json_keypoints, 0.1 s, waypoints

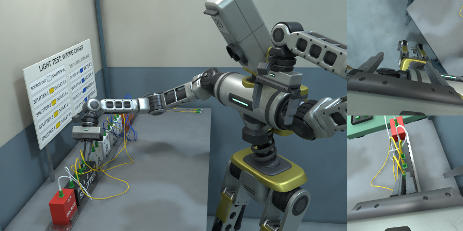R 564 -346 113, 39 51 -76, 79 -61 0, 7. L 158 176 387, 8 -5 -100, -1 -100 5, 110. Base. Camera 792 742 726, -46 -80 -39, -86 51 -3
{"right": {"points": [516.7, -407.8, 204.1, 553.2, -337.7, 112.8, 574.9, -354.3, 112.8]}, "left": {"points": [148.5, 182.2, 506.3, 157.9, 111.2, 390.1, 158.9, 241.0, 383.6]}, "base": [0.0, 0.0, 0.000]}

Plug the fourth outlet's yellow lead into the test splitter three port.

{"right": {"points": [518.2, -408.6, 196.9, 557.1, -340.5, 105.6, 573.3, -352.8, 105.6]}, "left": {"points": [149.5, 181.6, 506.0, 158.0, 111.1, 389.5, 159.0, 241.0, 383.5]}, "base": [-0.5, 0.1, 0.000]}
